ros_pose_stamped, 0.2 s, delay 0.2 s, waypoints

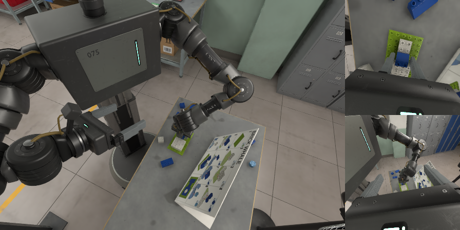R 338 -80 1329, -19 93 -31, 94 26 22, 110. L 290 201 841, -7 14 -99, 90 43 0, 41. Base. Camera 620 -146 1715, -45 36 -82, 60 80 3
right_pose: {position: {x: 0.3379, y: -0.0800, z: 1.3285}, orientation: {x: -0.437, y: -0.682, z: -0.422, w: 0.407}}
right_gripper: {position: 0.1100}
left_pose: {position: {x: 0.2896, y: 0.2007, z: 0.8408}, orientation: {x: -0.531, y: -0.843, z: -0.042, w: 0.067}}
left_gripper: {position: 0.0406}
base: {forward: 0.0000, left: 0.0000, turn_left: 0.000}

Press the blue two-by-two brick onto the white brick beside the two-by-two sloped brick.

right_pose: {position: {x: 0.3377, y: -0.0798, z: 1.3284}, orientation: {x: -0.436, y: -0.682, z: -0.423, w: 0.406}}
left_pose: {position: {x: 0.2886, y: 0.2016, z: 0.8488}, orientation: {x: -0.535, y: -0.842, z: -0.040, w: 0.066}}
base: {forward: 0.0000, left: 0.0000, turn_left: 0.001}
